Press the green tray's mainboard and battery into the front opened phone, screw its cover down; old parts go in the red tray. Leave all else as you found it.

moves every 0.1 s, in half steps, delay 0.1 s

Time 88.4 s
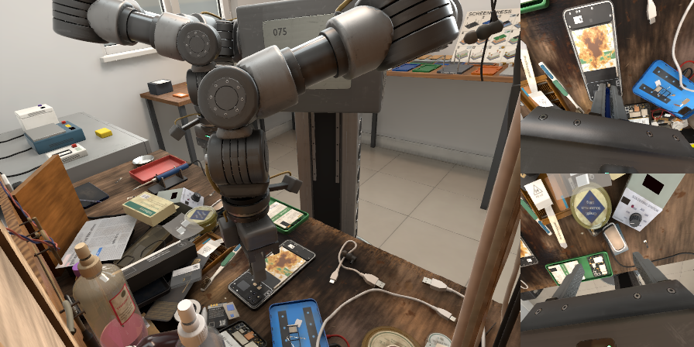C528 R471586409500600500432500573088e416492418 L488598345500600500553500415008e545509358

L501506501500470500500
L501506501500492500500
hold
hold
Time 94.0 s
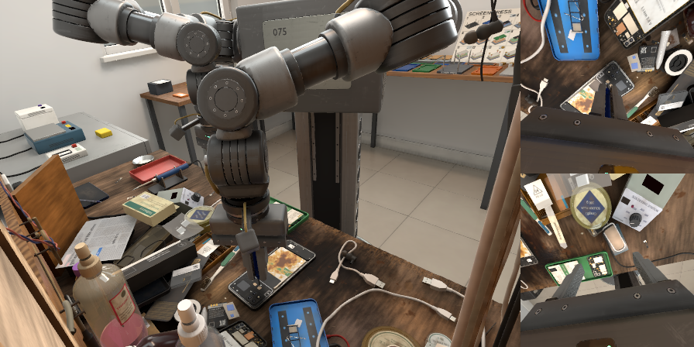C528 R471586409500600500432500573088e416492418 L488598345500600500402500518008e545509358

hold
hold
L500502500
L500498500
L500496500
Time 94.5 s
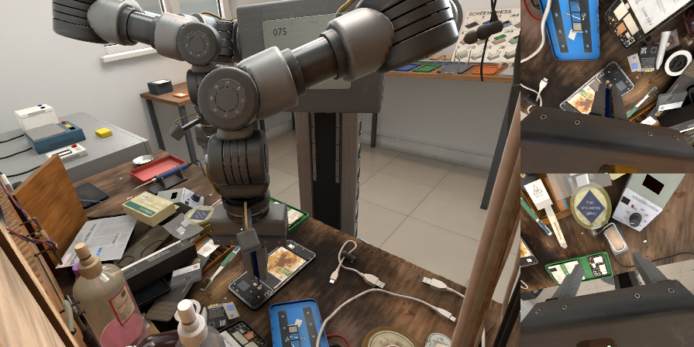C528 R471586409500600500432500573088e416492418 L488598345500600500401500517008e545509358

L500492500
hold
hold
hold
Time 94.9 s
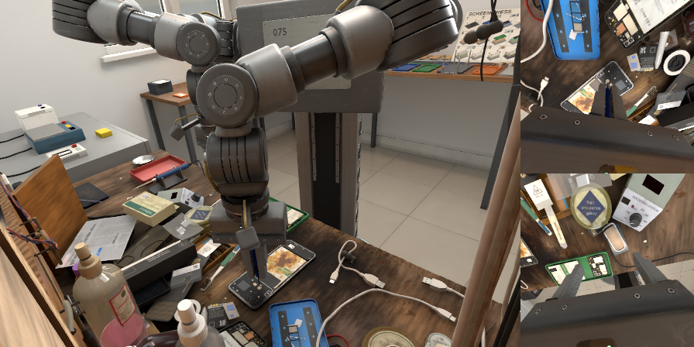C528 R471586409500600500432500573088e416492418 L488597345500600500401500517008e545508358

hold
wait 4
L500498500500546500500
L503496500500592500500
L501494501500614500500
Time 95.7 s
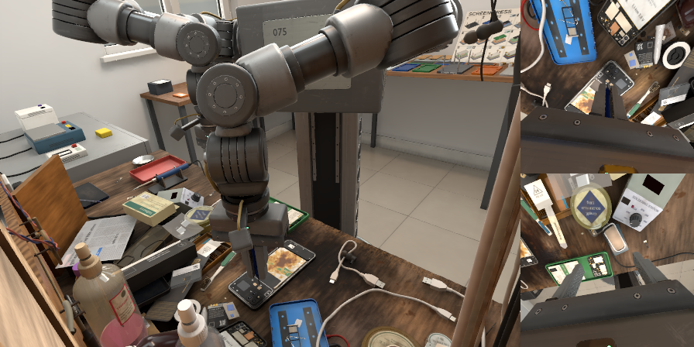C528 R471586409500600500432500573088e416492418 L488597345500600500407500537008e545508358

L501498501500616500500
L500500500500616500500e496466510
L501500501500616500500
L500498500500614500500
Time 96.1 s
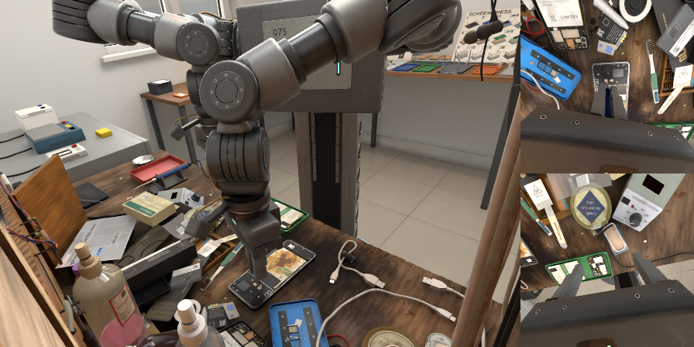C528 R471586409500600500432500573088e416492418 L489597345500600500464500593008e544502359

L500498500500616500500e496482507
L501500499501616501500e501492501
L503500500501616501500e504496498
L503500500500616500500e501500499
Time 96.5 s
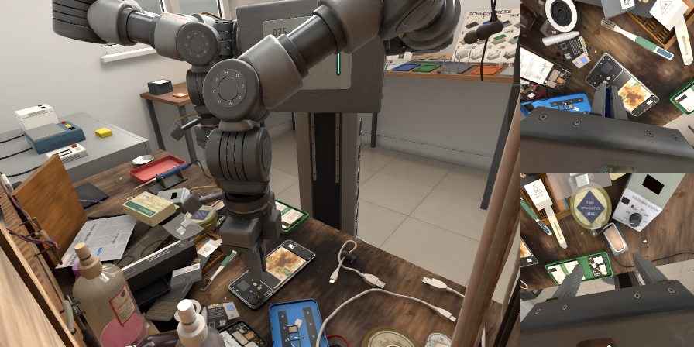C528 R471586409500600500432500573088e416492418 L489597345500600500544500590008e543498361

L500498500500608500500e501504499
L500500500500570500500
hold
hold
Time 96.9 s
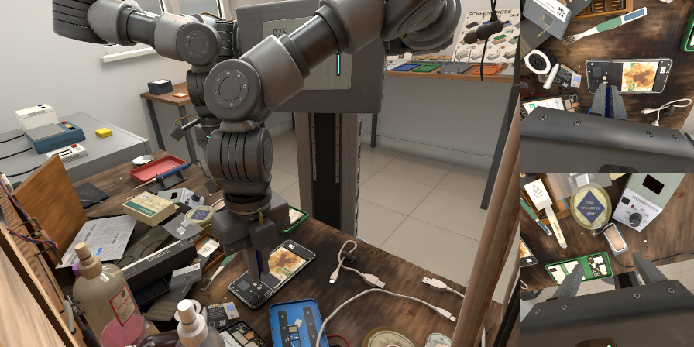C528 R471586409500600500432500573088e416492418 L489597345500600500588500547008e543498361

L500498500500500500500
hold
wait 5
L500504503
L500506503
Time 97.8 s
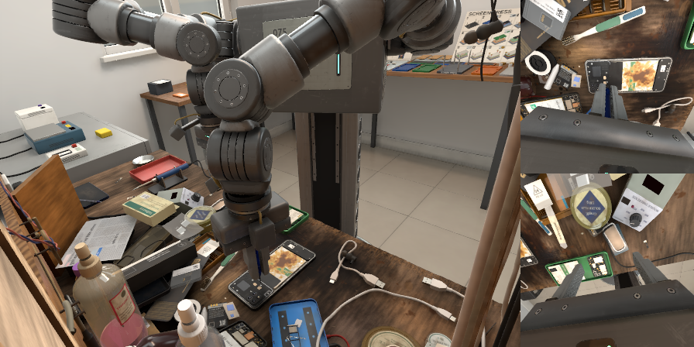C528 R471586409500600500432500573088e416492418 L489597345500600500588500547008e543498361

L500508500
L500506500
hold
hold
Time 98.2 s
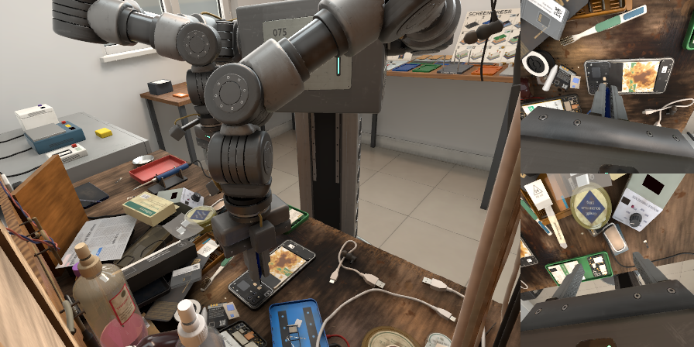C528 R471586409500600500432500573088e416492418 L489598345500600500588500547008e543498361

hold
L500502500500492500500
L500504500500484500500
L500504500500478500500
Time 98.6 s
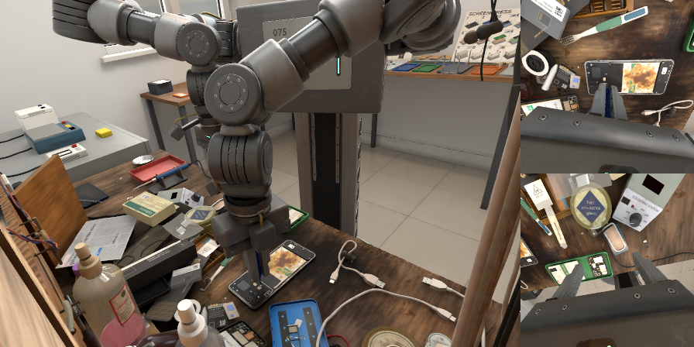C528 R471586409500600500432500573088e416492418 L489598345500600500586500551008e543499361

L500504500500472500500
L500504500500442500500
L500504500500410500500
L500504500500392500500
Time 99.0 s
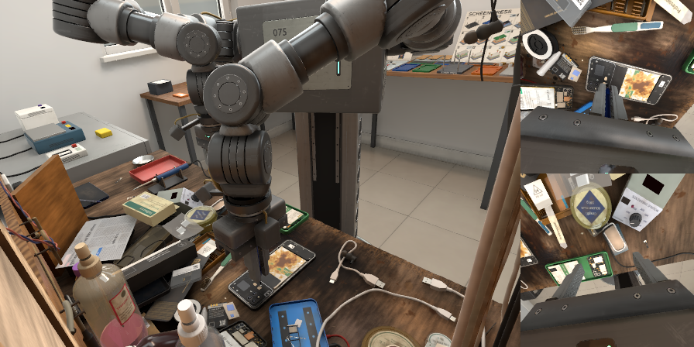C528 R471586409500600500432500573088e416492418 L489598345500600500566500575008e543500360

L501504499500388500500
L500504500500388500500
L500504500500388500500
L500504500500388500500e505520494
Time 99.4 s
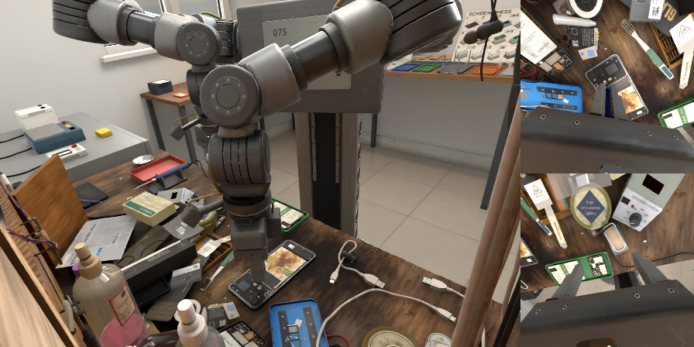C528 R471586409500600500432500573088e416492418 L489598345500600500494500600008e545506358

L501504499500388500500e503510497
L501504499500386500500e501504499
L501504499500386500500e500502500
L501504499500388500500e500502500
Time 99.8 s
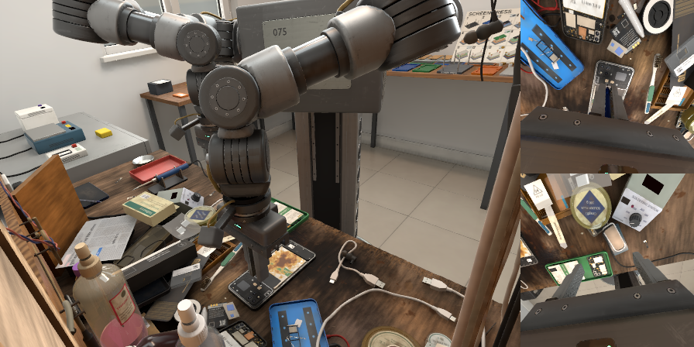C528 R471586409500600500432500573088e416492418 L489598345500600500425500566008e545508357

L501504499500394500500e500500500
L501504499500432500500
L501504499499472499500
hold
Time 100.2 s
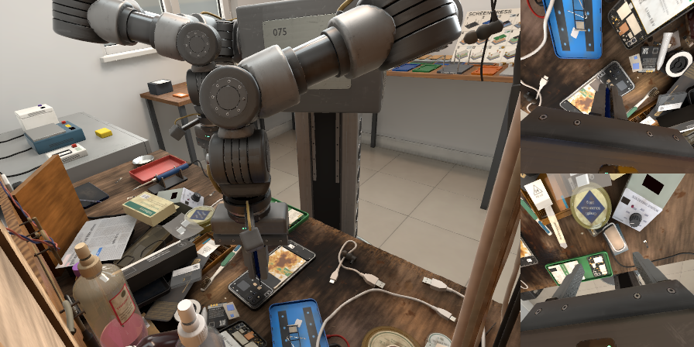C528 R471586409500600500432500573088e416492418 L489598345500600500401500513008e545508357

hold
L501500499
L501498499
hold
L501498499
L501500499
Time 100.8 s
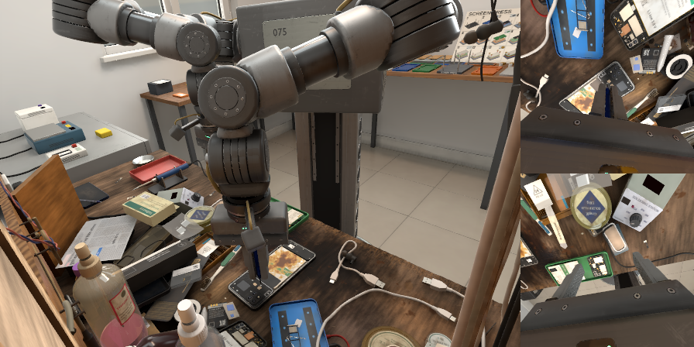C528 R471586409500600500432500573088e416492418 L489598345500600499401501512008e545508357

L500502500500492500500
L500504500500454500500e500502500
L500504500500410500500e500502500
L500504500500388500500e500502500
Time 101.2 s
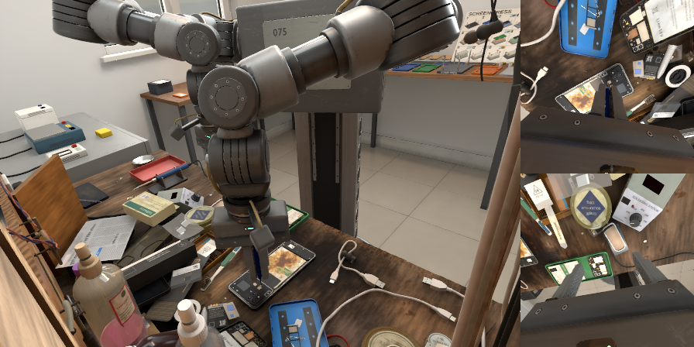C528 R471586409500600500432500573088e416492418 L489598345500600499402500481008e545508358

L500504500500382500500e500500500
L500504500500380500500e501506499
L500504500500380500500e501506499
L500504500501380501500e500500500
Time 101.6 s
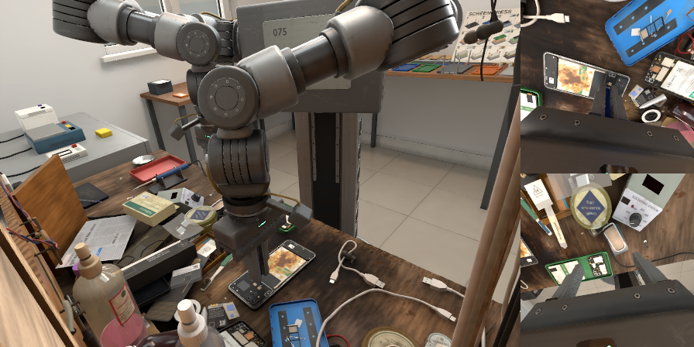C528 R471586409500600500432500573088e416492418 L489598345501600500440500420008e545508358

L500504500501380501500e500498500
L500504500500382500500e500500500
L500504500500380500500e501506499
L500504500500382500500e501508499
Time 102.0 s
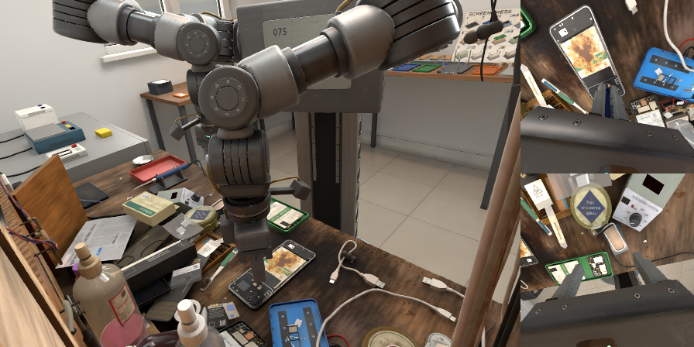C528 R471586409500600500432500573088e416492418 L489598345500600500530500405008e545508357

L500504500500388500500e500500500
L500504500501428501500
hold
L501504501500496500500
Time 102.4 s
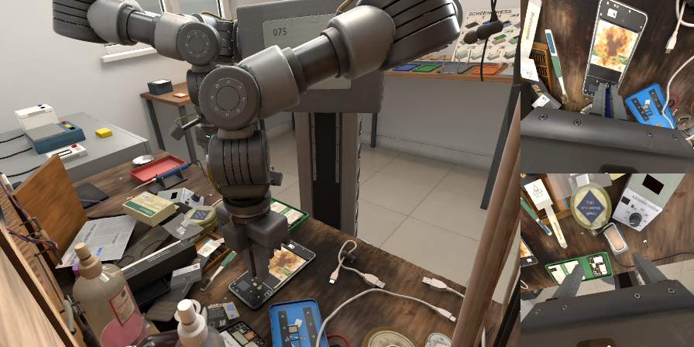C528 R471586409500600500432500573088e416492418 L489598345500600500574500433008e545508357

hold
hold
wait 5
L500500500
L500496500501508499500
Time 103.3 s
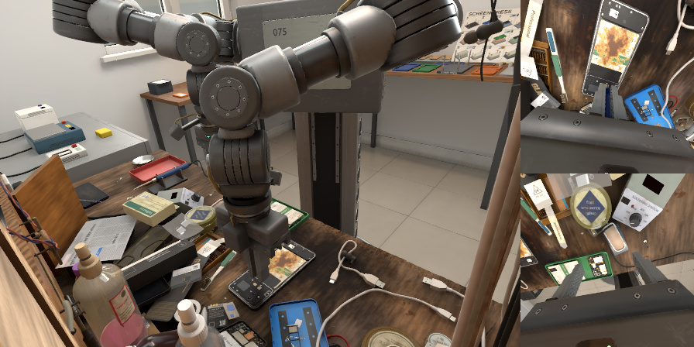C528 R471586409500600500432500573088e416492418 L489598345500600500575500434008e545508357

L500496500501548499500
L499496501500590500500e493476507
L499498501500614500500
L501500501500618500500
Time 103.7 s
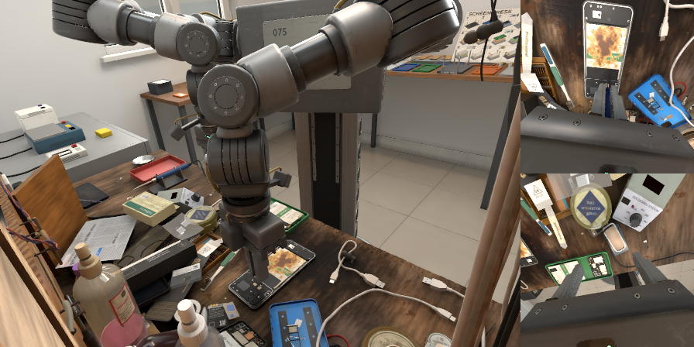C528 R471586409500600500432500573088e416492418 L489598345500600500550500414008e544506358

L500500500501618501500e492468512
L500500500501616501500
L500498500500618500500e495480509
L501498501499618501500e497490503
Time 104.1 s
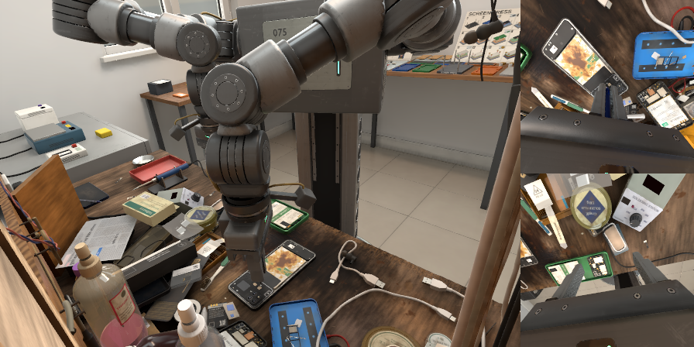C528 R471586409500600500432500573088e416492418 L489598345500600501469501405008e543500360

L501500501500618500500e500498500
L500500500500618500500e500500500
L500500500500620500500e500500500
L500500500500618500500e501502499
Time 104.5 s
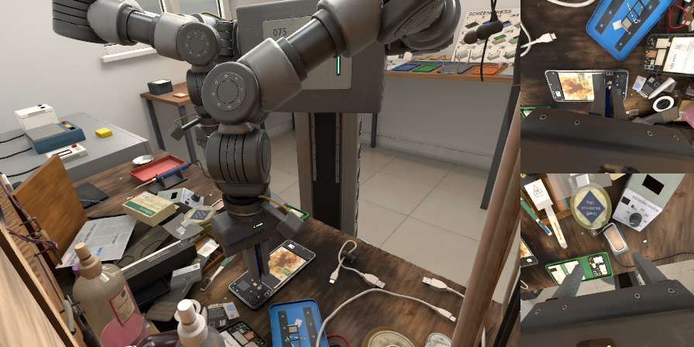C528 R471586409500600500432500573088e416492418 L489598345501600500408501460008e542499361

L500500500500618500500e504500498
L500500500500618500500e501494501
L500500500500618500500e503496500
L500498500500618500500e503504497
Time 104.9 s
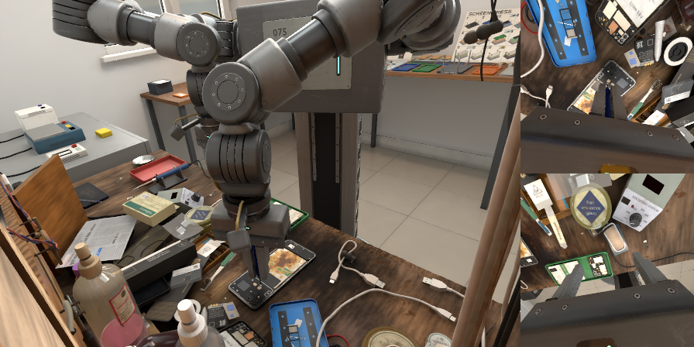C528 R471586409500600500432500573088e416492418 L489598345500600500409500542008e542499361

L500500500500618500500e506502497
L500500500500618500500e503496500
L500500500500618500500e503496500
L500500500500620500500e501502499
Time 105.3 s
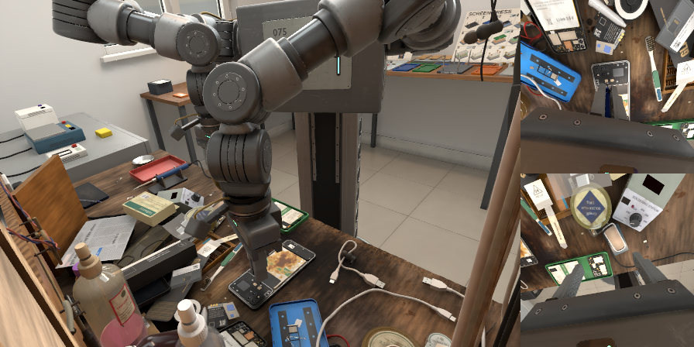C528 R471586409500600500432500573088e416492418 L489598345500600500481500598008e543498361

L500500500500620500500e501502499
L500500500500618500500e501494501
L500498500500618500500e503496500
L501500501500612500500
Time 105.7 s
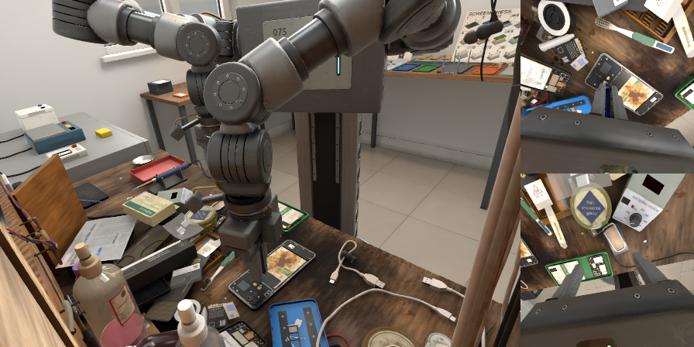C528 R471586409500600500432500573088e416492418 L489598345500600500552501586008e543498361

L500502500500572500500
L500504500500530500500
L500504500
hold
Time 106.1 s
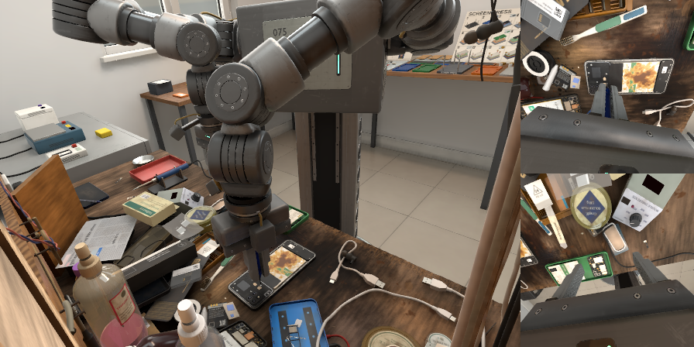C528 R471586409500600500432500573088e416492418 L489598345499600500588501547008e542497361

hold
L500502500500492500500
L500504500501484499500
L500504500500478500500
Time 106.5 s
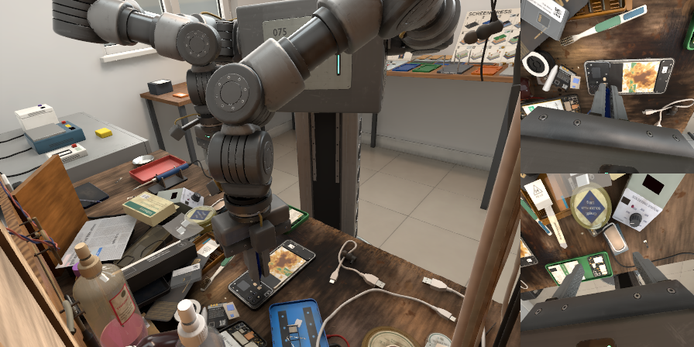C528 R471586409500600500432500573088e416492418 L489598345499600500587501550008e542498361

L500504500500470500500
L500504500500440500500
L500504500500410500500
L500504500500392500500
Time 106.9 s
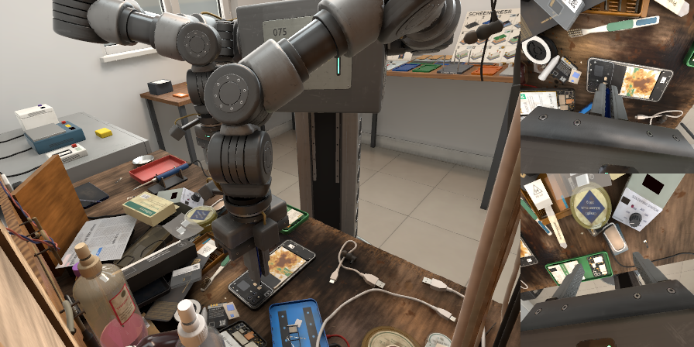C528 R471586409500600500432500573088e416492418 L489598345500600500572500569008e543499361

L500504500501388501500
L500504500501388501500
L500504500500388500500
L500504500500386500500
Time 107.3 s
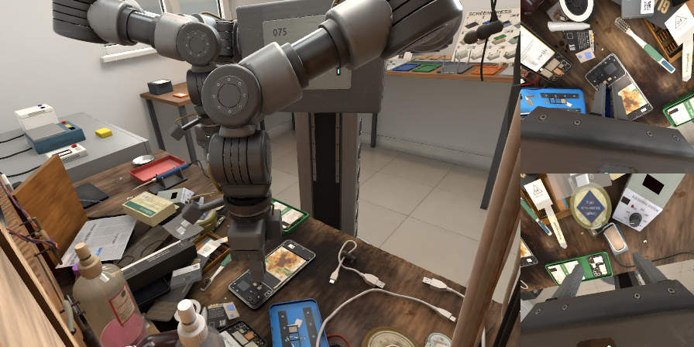C528 R471586409500600500432500573088e416492418 L489598345499600500504500600008e545505358

L500504500500388500500e504516496
L500504500500388500500e501506499
L500504500500388500500e494500503
L500504500500388500500e496504502
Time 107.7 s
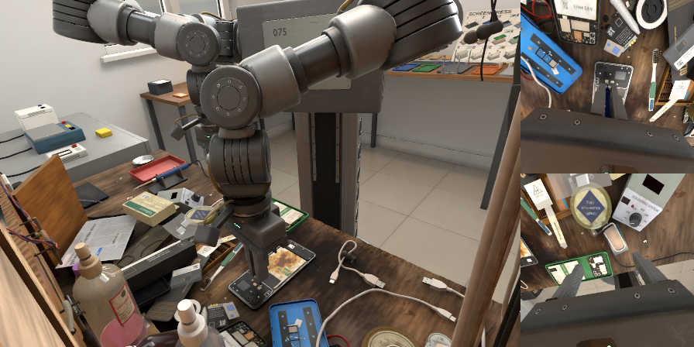C528 R471586409500600500432500573088e416492418 L489598345500600500432500573008e545508357

L500504500500396500500e496506502
L500504500500432500500
L501504499500472500500
hold
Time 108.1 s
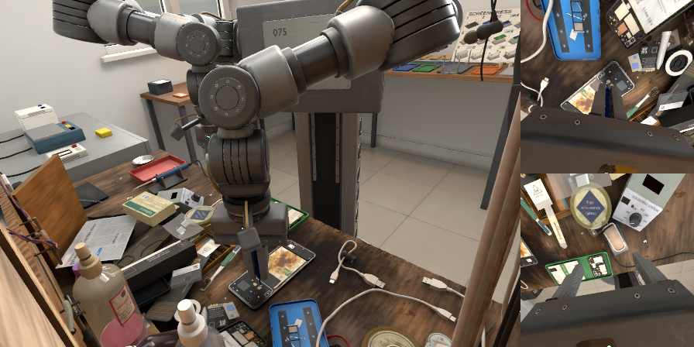C528 R471586409500600500432500573088e416492418 L489598345500600499401500514008e545509357

hold
hold
L500504500500454500500e494498503
L500504500500406500500e494498503
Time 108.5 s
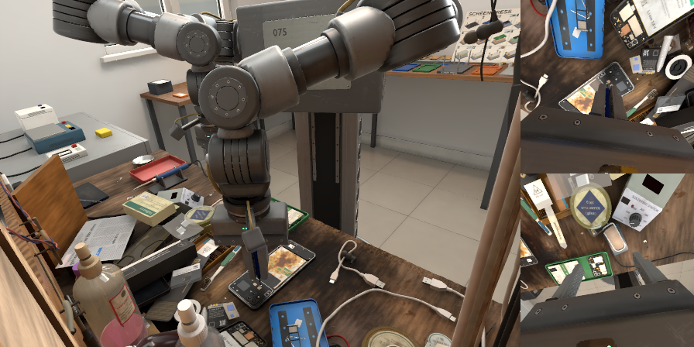C528 R471586409500600500432500573088e416492418 L489598345500600499401500511008e545509357

L501504501500382500500e500500500
L503504500500382500500e500502500
L503504500501382499500e500502500
L501504499501382499500e494502503
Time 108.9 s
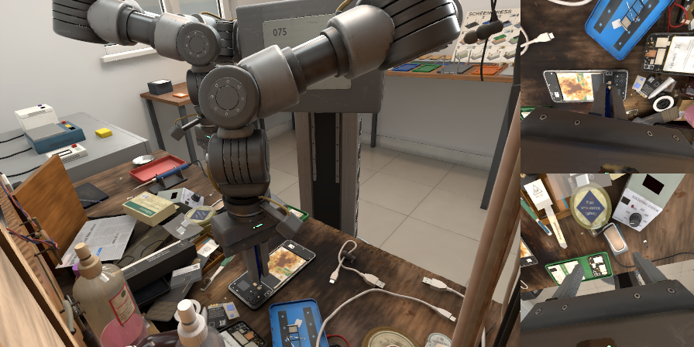C528 R471586409500600500432500573088e416492418 L489598345500600499419499442008e545508357

L500504500501380499500e496506502
L501504501500382500500e501506499
L503504500500380500500e501504499
L503504500500382500500e500500500
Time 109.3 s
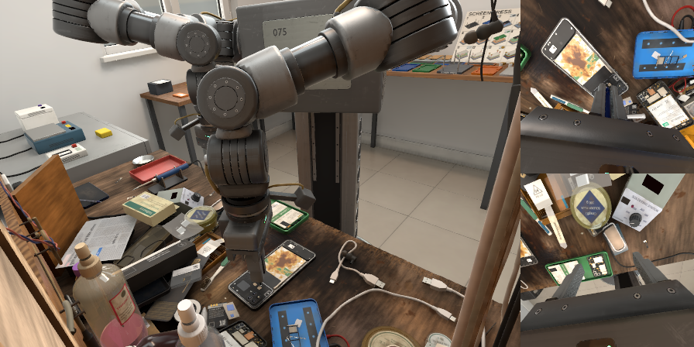C528 R471586409500600500432500573088e416492418 L489598345500600500499500400008e545509357

L501504501500380500500e500500500
L501504501500388500500e501506499
L501504501503426500500
hold
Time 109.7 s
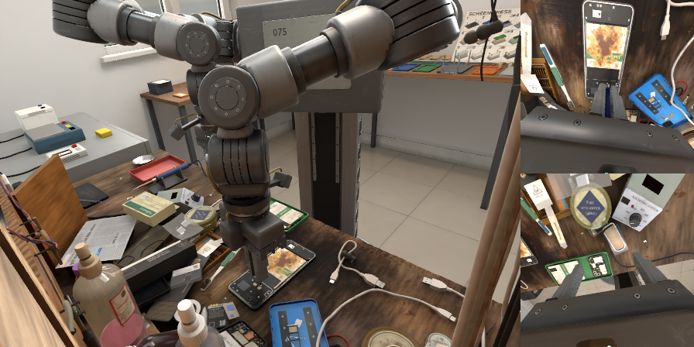C528 R471586409500600500432500573088e416492418 L489598345500600500571500429008e545509357

hold
L501504501500500500500
hold
hold
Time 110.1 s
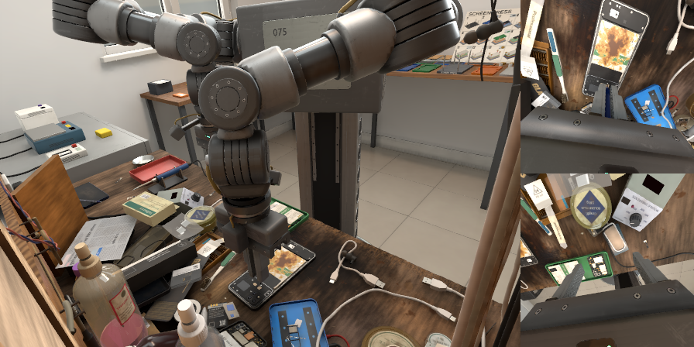C528 R471586409500600500432500573088e416492418 L489598345500600500575500433008e545509357

L501500501
L501496501501508499500
L500496500500548500500
L500496500500590500500e493474507
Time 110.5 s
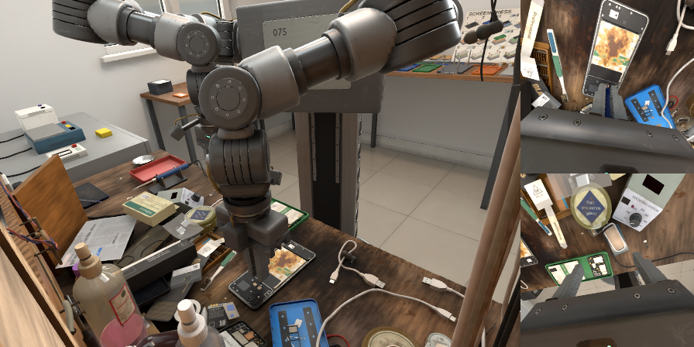C528 R471586409500600500432500573088e416492418 L489598345500600501573500432008e545509357

L500498500500612500500
L500498500500618500500
L500500500500618500500e492468512
L500500500500618500500
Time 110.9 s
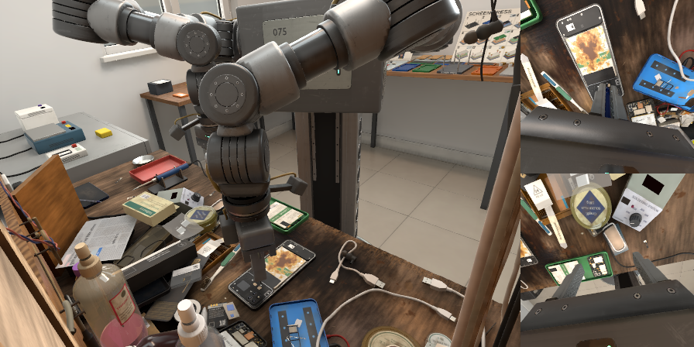C528 R471586409500600500432500573088e416492418 L489598345500600501511501401008e544504359

L500498500500618500500
L500500500500620500500e497486506
L500500500499618501500e503494500
L503500500500618500500e506500497
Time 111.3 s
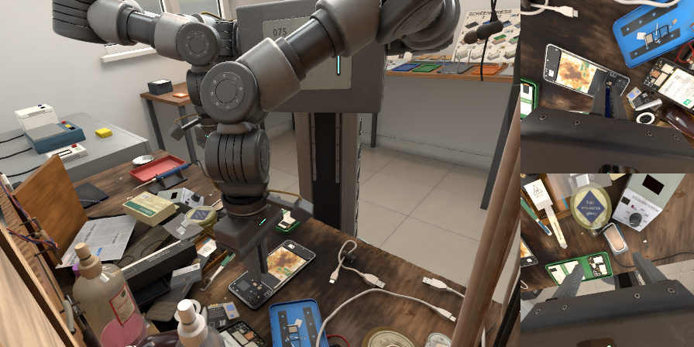C528 R471586409500600500432500573088e416492418 L489598345501600500425501434008e542499361

L500500500500618500500e500500500
L500500500500618500500e501502499
L500500500500618500500e503496500
L500500500500618500500e504498498
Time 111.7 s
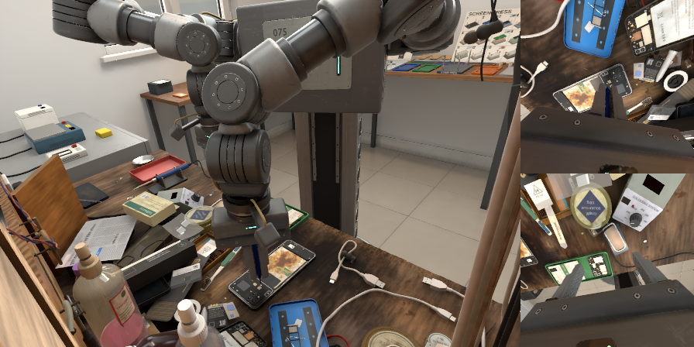C528 R471586409500600500432500573088e416492418 L489598345500600500401500512008e543499361

L500500500500618500500e501502499
L500500500500618500500e501502499
L500500500500618500500e503496500
L501498501500620500500e500498500
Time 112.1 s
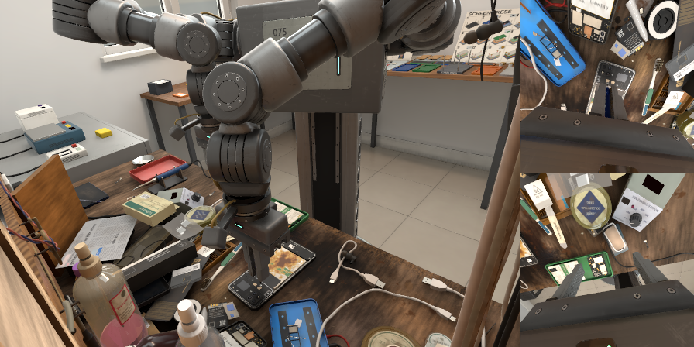C528 R471586409500600500432500573088e416492418 L489598345500600500442500582008e543499361

L501498501500620500500e500498500
L500500500500618500500e501502499
L500500500500618500500e501502499
L500500500500618500500e501502499
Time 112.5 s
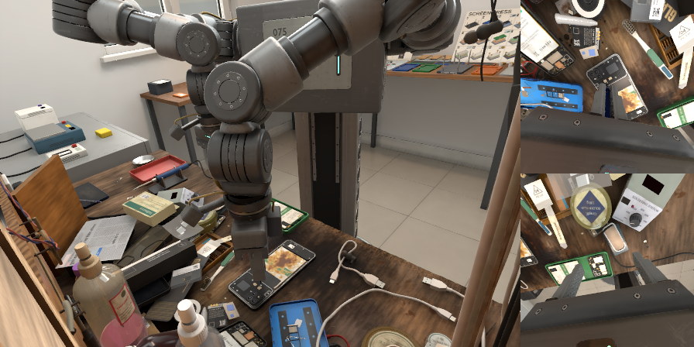C528 R471586409500600500432500573088e416492418 L489598345500600500523500597008e543499361

L500500500500618500500e500500500
L500500500500610500500
L500502500500570500500
L500504500500530500500e497504500
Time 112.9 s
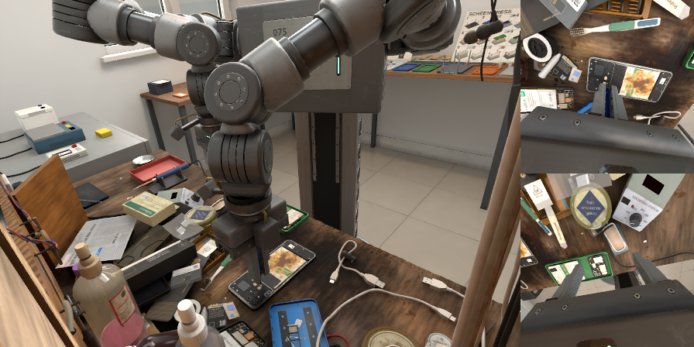C528 R471586409500600500432500573088e416492418 L489598345500600500585500552008e542497361

hold
hold
hold
hold
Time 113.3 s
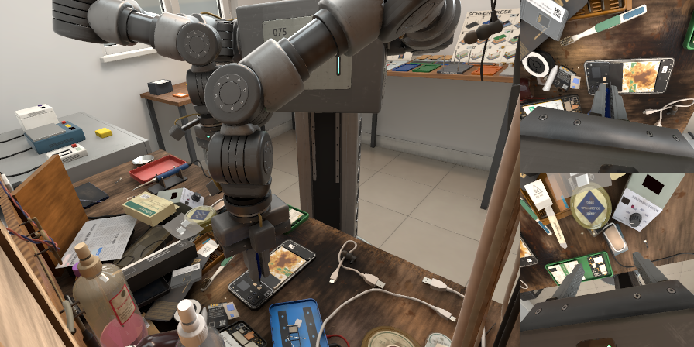C528 R471586409500600500432500573088e416492418 L489598345499600500588500547008e543498361

L500502500500492500500
L501504501500484500500
L501504501500478500500
L500504500500470500500
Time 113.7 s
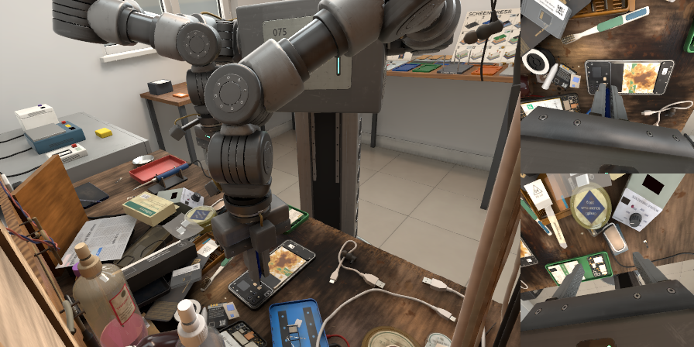C528 R471586409500600500432500573088e416492418 L489598345499600500585501553008e543499360

L500504500501440499500
L500504500500410500500
L500504500500392500500
L500504500501388501500
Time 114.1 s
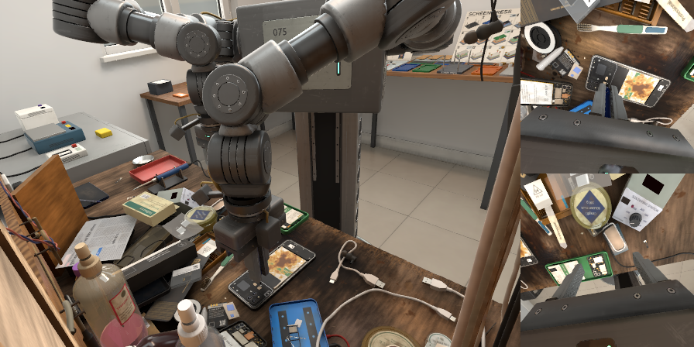C528 R471586409500600500432500573088e416492418 L489598345500600500559500581008e544501359

L500504500501388501500
L500504500500388500500
L500504500500388500500
L500504500500388500500e503512497
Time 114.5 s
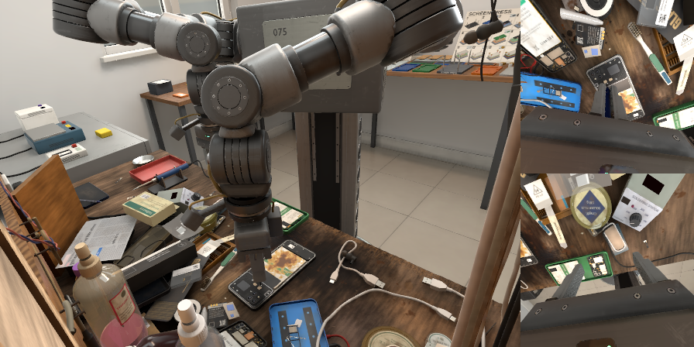C528 R471586409500600500432500573088e416492418 L489598345500600500484500599008e545507357

L500504500500388500500e499496501
L500504500500388500500e494500503
L500504500500390500500e496504502
L501504499500396500500e496504502
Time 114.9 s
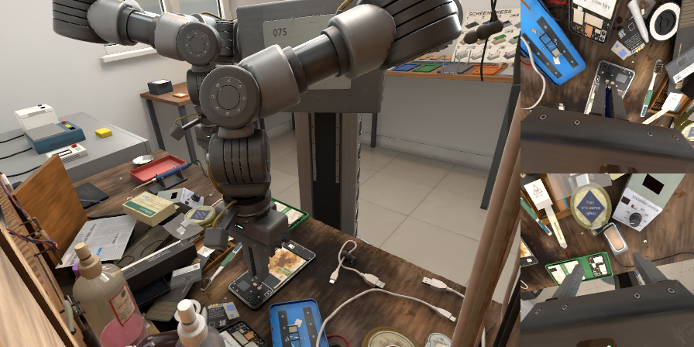C528 R471586409500600500432500573088e416492418 L489598345500600499418500558008e545508357

L501504499500432500500
hold
hold
L501504501501500499500
